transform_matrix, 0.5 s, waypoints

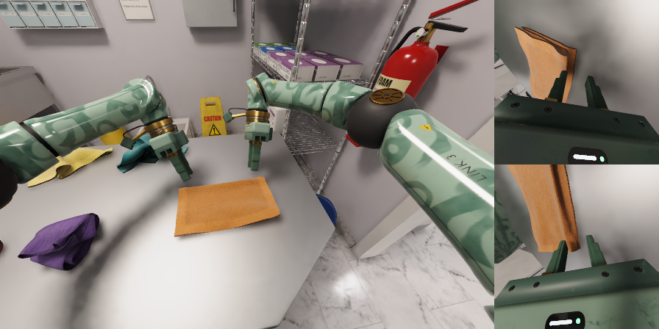R 582 -95 886, -50 18 -85, 86 3 -51, 35. L 580 97 885, -39 -30 -87, 91 2 -42, 34. Base. Head -10 42. Camera 226 -14 1216, 73 -13 -67, -17 -98 0
right matrix: 0.064 0.861 -0.505 0.582 0.984 0.030 0.176 -0.095 0.166 -0.508 -0.845 0.886; gripper: 0.035
left matrix: -0.141 0.909 -0.392 0.580 0.955 0.020 -0.296 0.097 -0.261 -0.416 -0.871 0.885; gripper: 0.034
base: 0.000 0.000 0.000
head: -0.174 0.730

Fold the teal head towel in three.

right matrix: 0.018 0.966 -0.257 0.587 0.982 0.032 0.186 -0.096 0.188 -0.256 -0.948 0.938; gripper: 0.038
left matrix: -0.069 0.982 -0.174 0.587 0.964 0.021 -0.265 0.105 -0.256 -0.186 -0.948 0.933; gripper: 0.038
